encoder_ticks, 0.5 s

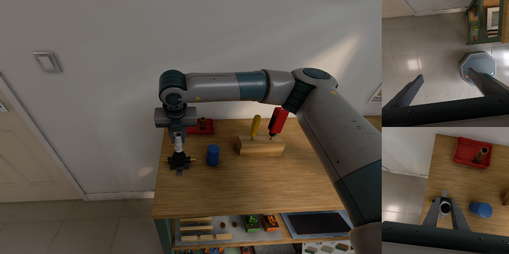R joints 100 18 -89 108 -100 92 -87, 604 -7 132, 34 -2 -94, -5 -100 0, 28. L joints 19 120 3 122 126 -94 28, 343 478 287, 0 0 -100, 0 -100 0, 128. Torso joints 630. Base. Head -6 36. Camera 141 -6 522, 81 -9 -58, -10 -99 0
3181,2253,1034,3279,905,3094,1056,28,2263,3409,2077,3431,3481,983,2370,128,630,0,0,2048,1980,2452

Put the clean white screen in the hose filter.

3172,2253,1029,3284,896,3087,1060,23,2264,3408,2076,3431,3481,983,2370,128,630,0,0,2048,1982,2452
